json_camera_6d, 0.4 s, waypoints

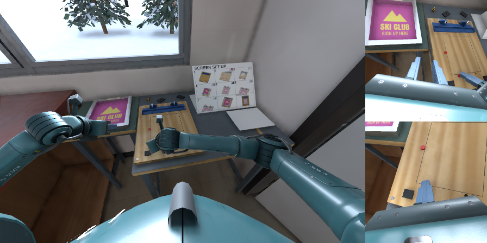R -114 97 567, -36 20 91, 83 -38 41, 0. L -298 20 498, 7 2 100, 100 6 -7, 31. Base. Head 0 43. Camera 506, 0 -73 -68
{"right": {"position": [-0.114, 0.097, 0.567], "rotation": [-0.431, -0.902, 0.028, 0.828, -0.383, 0.410], "gripper": 0.000}, "left": {"position": [-0.298, 0.020, 0.498], "rotation": [0.057, -0.998, 0.017, 0.996, 0.056, -0.068], "gripper": 0.031}, "base": [0.000, 0.000, 0.000], "head": [0.000, 0.750]}

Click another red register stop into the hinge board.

{"right": {"position": [-0.114, 0.108, 0.577], "rotation": [-0.431, -0.902, 0.028, 0.828, -0.383, 0.410], "gripper": 0.000}, "left": {"position": [-0.298, 0.020, 0.498], "rotation": [0.057, -0.998, 0.017, 0.996, 0.056, -0.068], "gripper": 0.031}, "base": [0.000, 0.000, 0.000], "head": [0.000, 0.750]}
